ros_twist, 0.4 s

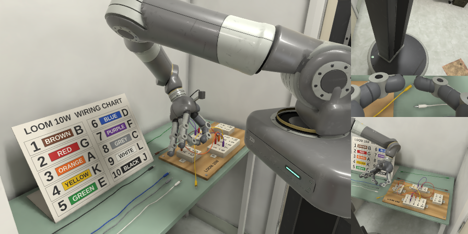R 166 -310 158, -26 64 -72, 85 51 15, 12, tips 0 -19 158, 30 125 157, 0 17 160, -30 121 160. Base. Camera 464 377 562, -27 -88 -38, -96 29 1

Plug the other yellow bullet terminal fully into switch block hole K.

twist: {linear: {x: -0.004, y: -0.007, z: -0.052}, angular: {x: -0.01, y: 0.02, z: -0.73}}
gripper: {position: 0.013}
thumb: {thumb_x: 0.000, thumb_y: 0.000, thumb_z: 0.000}
index: {index_x: 0.000, index_y: 0.000, index_z: 0.000}
middle: {middle_x: 0.000, middle_y: 0.000, middle_z: 0.000}
ring: {ring_x: 0.000, ring_y: 0.000, ring_z: 0.000}
cmd_vel: {linear: {x: 0.000, y: 0.000}, angular: {z: 0.000}}
